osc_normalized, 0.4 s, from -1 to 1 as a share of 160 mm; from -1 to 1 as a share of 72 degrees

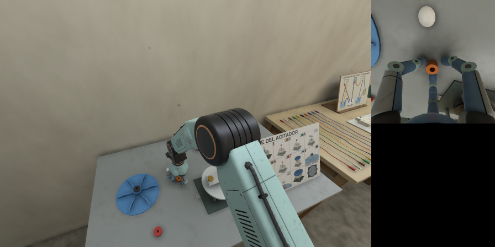R 493 183 15, 1 0 -100, 6 -100 0, 36, tips 0 -26 146, 23 13 147, -22 12 147. Base. Camera 58 200 721, 79 -9 -61, -12 -99 0

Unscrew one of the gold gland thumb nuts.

[0.000, -0.006, 0.146, 0.000, 0.000, 0.000, 0.50, 0.000, 0.000, 0.000, 0.000, 0.000, 0.000, 0.000, 0.000, 0.000, 0.000, 0.000, 0.000]
